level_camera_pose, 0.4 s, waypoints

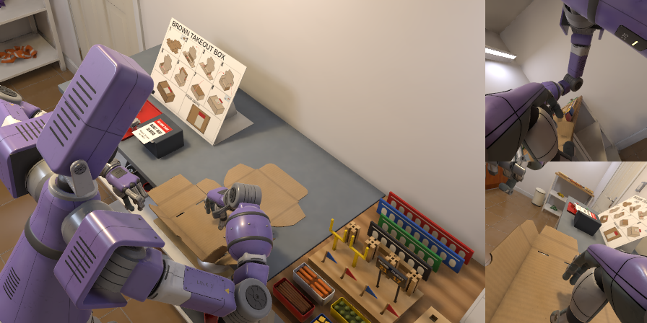R -62 1225 1028, -10 99 1, -49 -6 87, 52, tips 15 13 124, 21 80 125, 4 80 125, -12 81 122. L -277 1164 996, 46 76 -45, -55 65 53, 26, tips 16 -18 107, 16 -75 108, 6 -44 74, -10 -41 66. Base. Camera 1272, 1 69 72, 100 -1 0
R485806507490599501451494587052t500500500i500500500m500500500r500500500 L431791499546576455445565553026t500500500i500500500m500500500r500500500 B500500500

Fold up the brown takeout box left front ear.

R485809507490599501451494587053t500499500 L432794501550575457444566549026t500499500
